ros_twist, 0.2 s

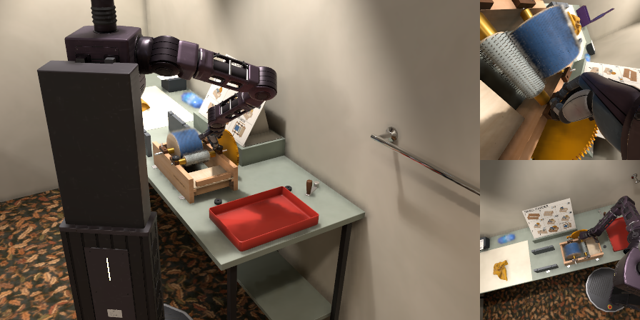R 403 -261 129, 18 -28 -94, 83 55 0, 0, tips 23 42 98, 20 47 103, 3 53 105, -8 36 47, -18 35 43. Base. Camera -1276 -476 963, 88 7 -47, 8 -100 1

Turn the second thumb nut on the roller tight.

twist: {linear: {x: 0.006, y: 0.002, z: 0.017}, angular: {x: 0.00, y: 0.00, z: 0.00}}
gripper: {position: 0.018}
thumb: {thumb_x: -0.028, thumb_y: -0.115, thumb_z: 0.035}
index: {index_x: 0.012, index_y: 0.059, index_z: 0.017}
middle: {middle_x: -0.008, middle_y: 0.086, middle_z: 0.029}
ring: {ring_x: -0.002, ring_y: -0.007, ring_z: -0.002}
little: {little_x: 0.000, little_y: 0.000, little_z: 0.000}
cmd_vel: {linear: {x: 0.000, y: 0.000}, angular: {z: 0.00}}
